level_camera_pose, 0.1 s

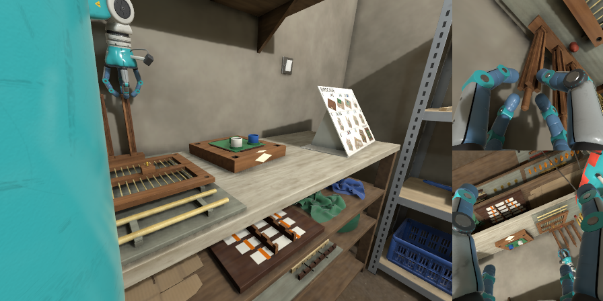R 354 -81 -93, -48 77 42, -71 -62 33, 126, tips 0 -73 123, 72 0 123, 0 72 123, -72 0 123. L -317 -18 586, -14 97 19, 56 24 -79, 31, tips 0 23 123, 22 0 123, 0 -22 123, -22 0 123. Base. Head 55 16. Camera 214, 0 28 96, 100 0 0
R589480227452577542429438533126t500500500i500500500m500500500r500500500 L421495396486597519556524421031t500500500i500500500m500500500r500500500 B500500500 E500500

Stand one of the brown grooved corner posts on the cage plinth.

L421499396486597519556524421032
